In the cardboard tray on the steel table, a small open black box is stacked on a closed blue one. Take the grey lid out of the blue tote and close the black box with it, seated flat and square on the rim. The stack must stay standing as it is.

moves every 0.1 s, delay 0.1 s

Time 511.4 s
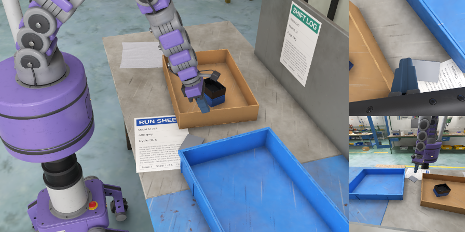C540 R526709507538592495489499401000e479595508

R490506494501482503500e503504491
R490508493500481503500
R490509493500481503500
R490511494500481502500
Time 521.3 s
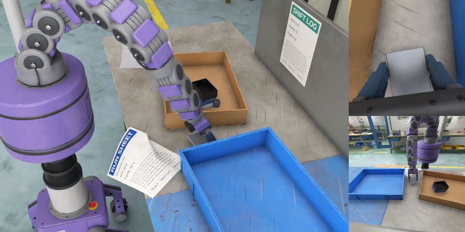C540 R531736505543588519539501408069e478626483

R510509501499508499500
R506507501
R503504501499502499500
R500502501
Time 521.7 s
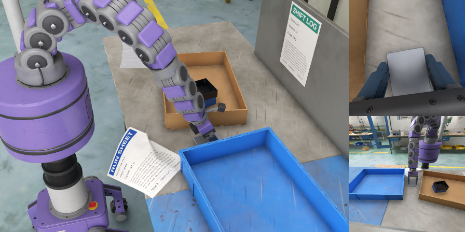C540 R536740505544588514529500404069e481631490

R499500501
hold
hold
hold
R499500500500500500519
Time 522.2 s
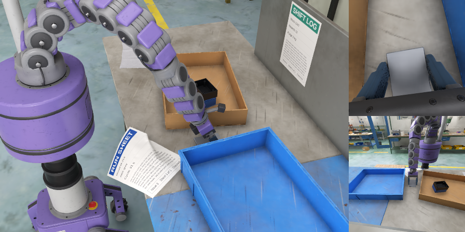C540 R536741505545588514529500404069e481632491

hold
R499499500
hold
hold
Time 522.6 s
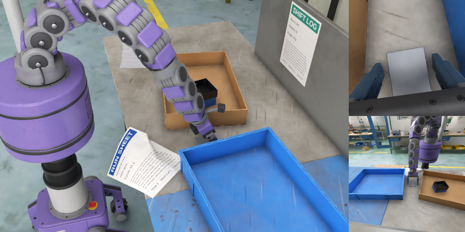C540 R536741505545588514528500404088e481632491

hold
R499495500
R499489500
R498477502500499500500
R497463503
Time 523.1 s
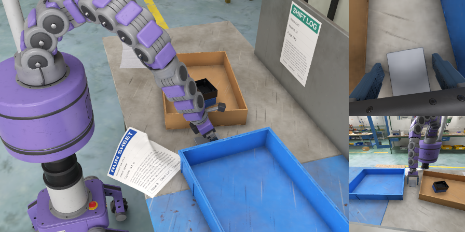C540 R536739505545588514528500404088e480630490

R493457504500498501500
R487458508500497503500
R480462511500496504500
R471467515500496506500
